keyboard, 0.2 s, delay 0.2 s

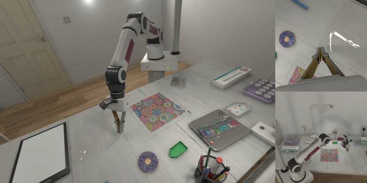R -149 508 388, -9 95 -30, -94 2 34, 1. Camera 561, -7 59 81, 99 12 0

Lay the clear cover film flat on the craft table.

> a9 r41 w6 k1 j1 x1
